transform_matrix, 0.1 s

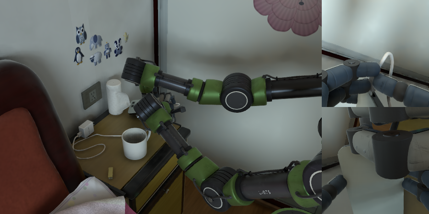R 748 -94 61, -11 -24 -96, -38 91 -18, 67, tips 0 -44 145, 12 40 146, -12 40 146. L 685 -124 70, 26 -94 -21, -38 10 -92, 0, tips 0 6 125, 12 -4 131, -12 -11 132. Camera 128 825 827, 44 -69 -58, -84 -54 -1
right matrix: -0.919 -0.379 -0.109 0.748 -0.345 0.907 -0.242 -0.094 0.191 -0.184 -0.964 0.061; gripper: 0.067; thumb: 0.000 -0.044 0.145; index: 0.012 0.040 0.146; middle: -0.012 0.040 0.146
left matrix: -0.885 -0.385 0.261 0.685 -0.320 0.097 -0.943 -0.124 0.338 -0.918 -0.209 0.070; gripper: 0.000; thumb: 0.000 0.006 0.125; index: 0.012 -0.004 0.131; middle: -0.012 -0.011 0.132

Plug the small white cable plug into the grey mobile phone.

right matrix: -0.919 -0.378 -0.108 0.748 -0.345 0.907 -0.241 -0.094 0.189 -0.185 -0.964 0.062; gripper: 0.052; thumb: 0.000 -0.017 0.140; index: 0.012 0.019 0.142; middle: -0.012 0.019 0.143
left matrix: -0.904 -0.360 0.233 0.686 -0.287 0.104 -0.952 -0.121 0.319 -0.927 -0.198 0.068; thumb: 0.000 -0.004 0.119; index: 0.012 0.008 0.123; middle: -0.012 0.001 0.124
